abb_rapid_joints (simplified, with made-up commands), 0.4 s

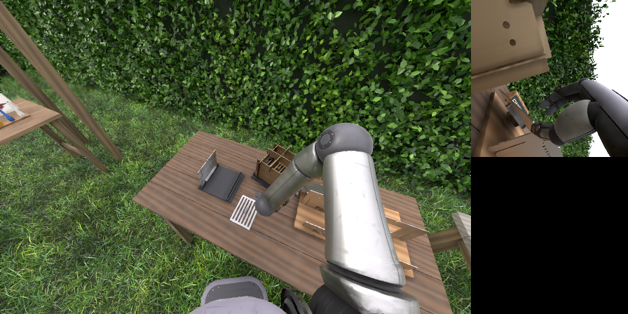R joints 114 18 17 121 54 99 -31, 431 -292 935, 10 -69 -71, 63 -51 58, 21, tips 12 23 104, 20 56 105, 5 56 105, -9 34 55. Torso joints 826. Base. Camera 130 -9 1497, 66 -6 -75, -9 -100 0
MoveAbsJ [113.6,17.8,16.6,120.7,54.0,99.0,-31.4], v10, fine, tool0;
g_MoveTo 20.8;
Set_thumb [12.5,22.5,104.4];
Set_index [20.0,56.0,105.4];
Set_middle [5.3,55.8,105.1];
Set_ring [-8.7,34.1,55.4];
Set_torso [826.4];
Set_base [0.0,0.0,0.0];

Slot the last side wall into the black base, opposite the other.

MoveAbsJ [111.4,17.2,14.8,118.5,53.0,97.3,-30.1], v50, fine, tool0;
g_MoveTo 20.5;
Set_thumb [12.4,22.3,104.5];
Set_index [19.6,55.9,105.0];
Set_middle [5.2,55.9,104.9];
Set_ring [-8.8,33.8,54.7];
Set_base [-0.2,0.0,0.0];
